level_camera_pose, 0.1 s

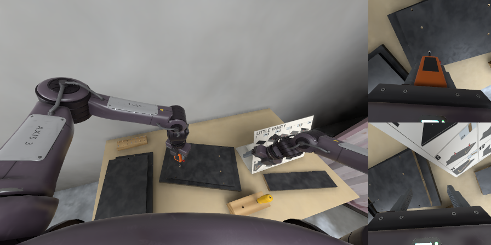R 373 643 277, -25 95 17, 90 30 -33, 80. L -27 598 282, 1 100 2, 88 0 -48, 42. Base. Head 0 50. Camera 1571, 0 77 64, 100 0 0
R593661319475595517590530467080 L493649321501600502588500452042 B500500500 E500500

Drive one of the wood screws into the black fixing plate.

R593661319475595517590529467080 L493653320501600500587499451032
